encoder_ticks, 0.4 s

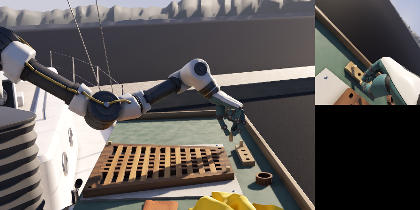R joints 37 38 65 6 -77 28, 519 -625 80, -9 -10 -99, 68 -73 1, 3, tips 15 37 124, 23 52 125, 6 57 125, -10 42 56, -22 42 51. Torso joints 391. Base. Camera -566 -1253 448, 74 64 -21, 64 -77 -5
2474,2485,2791,2120,1175,2366,3,15,37,124,23,52,125,6,57,125,-10,42,56,-22,42,51,391,0,0,2048

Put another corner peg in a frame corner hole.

2395,2473,2926,2078,1094,2327,0,15,43,122,23,49,124,5,52,123,-11,43,56,-22,42,51,391,0,0,2048
